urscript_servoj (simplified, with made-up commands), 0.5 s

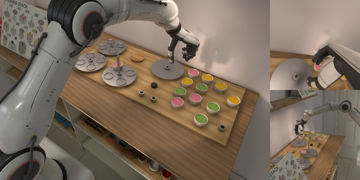R joints 4 41 70 -40 46 36, 842 -101 961, 0 1 -100, 83 -56 0, 61, tips 21 25 177, 34 107 178, 9 108 178, -14 57 94, -31 55 84. Torso joints 505. Base. Camera 55 -348 1514, 60 39 -70, 55 -83 1
servoj([0.0695, 0.7207, 1.2193, -0.6985, 0.7968, 0.6233])
rq_move(141)
set_thumb([0.021, 0.025, 0.177])
set_index([0.034, 0.107, 0.178])
set_middle([0.009, 0.108, 0.178])
set_ring([-0.014, 0.057, 0.094])
set_little([-0.031, 0.055, 0.084])
set_torso([0.505])
set_base([0.000, 0.000, 0.0000])

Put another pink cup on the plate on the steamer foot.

servoj([0.1609, 0.8722, 1.0440, -0.7138, 0.8185, 0.6228])
rq_move(142)
set_ring([-0.014, 0.057, 0.093])
set_little([-0.030, 0.055, 0.084])
set_base([0.000, 0.000, -0.0002])
